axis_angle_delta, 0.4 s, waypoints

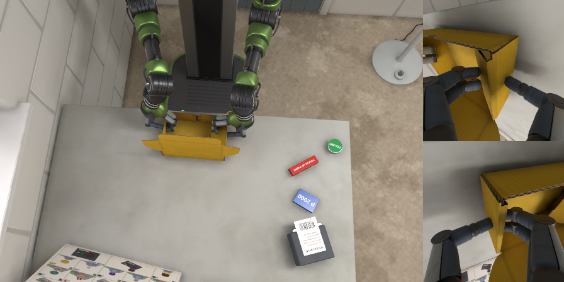R 490 -111 38, 33 32 -89, -5 95 32, 3, tips 0 -8 124, 12 11 129, -12 12 130. L 491 97 44, 20 -54 -82, 14 84 -53, 35, tips 0 25 128, 12 -27 130, -12 -26 129. Base. Camera 969 108 1435, -30 -3 -95, -8 100 -1

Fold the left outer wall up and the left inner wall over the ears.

right position: -0.1 0.2 -0.7; rotation: 0.83 0.51 0.23 0.4; gripper: 0.0; thumb: 0.0 1.3 -0.6; index: 0.0 -1.3 -0.7; middle: 0.0 -1.5 -0.8
left position: 0.0 0.5 -2.2; rotation: 0.97 -0.10 0.24 11.8; gripper: 3.0; thumb: 0.0 -0.3 0.0; index: 0.0 0.4 0.0; middle: 0.0 0.3 0.0
base: 0.0 0.0 0.0
